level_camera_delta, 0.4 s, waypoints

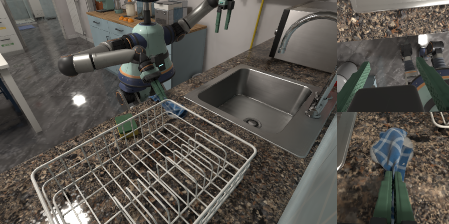R -23 448 682, 48 68 -55, -77 2 -64, 3. L 290 262 1094, -1 100 1, -72 0 -69, 80. Camera 1380, -1 61 80, 100 1 0

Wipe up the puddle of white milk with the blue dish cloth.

R491501448499500500502 L500500500499500499500
